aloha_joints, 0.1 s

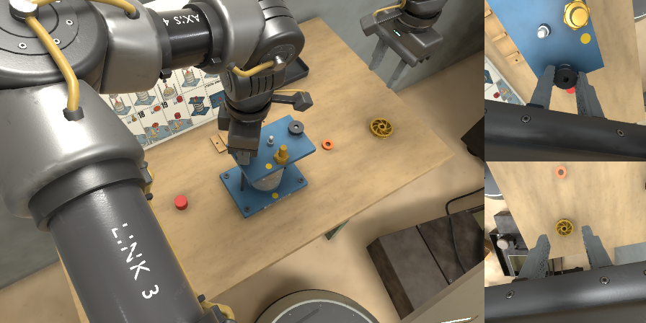R joints 116 36 -118 116 -70 14 77, 481 -260 226, 0 0 -100, 100 0 0, 44. L joints 106 7 -110 103 -69 11 58, 480 58 187, 0 0 -100, -80 60 0, 28. Torso joints 787. Camera 200 243 739, 41 -27 -87, -50 -87 3
[1.850, 0.127, -1.919, 1.800, -1.206, 0.200, 1.017, 0.26, 2.025, 0.622, -2.064, 2.019, -1.217, 0.238, 1.344, 0.40, 0.787]

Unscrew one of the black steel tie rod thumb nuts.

[1.852, 0.129, -1.921, 1.804, -1.204, 0.201, 1.506, 0.16, 2.026, 0.622, -2.064, 2.019, -1.217, 0.238, 1.345, 0.40, 0.786]
